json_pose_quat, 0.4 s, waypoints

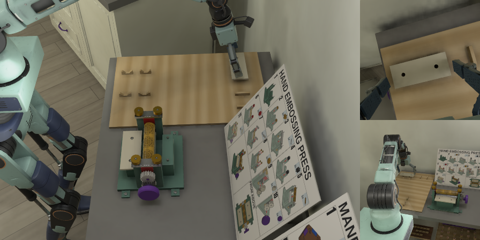R 759 159 47, 30 0 -95, 0 -100 0, 138. Base. Camera 575 -966 1046, -1 65 -76, 100 -2 -3
{"arm": {"position": [0.759, 0.159, 0.047], "rotation": [0.001, 0.988, 0.001, 0.152], "gripper": 0.138}, "base": [0.000, 0.000, 0.000]}

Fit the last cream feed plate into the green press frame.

{"arm": {"position": [0.759, 0.160, 0.020]}}
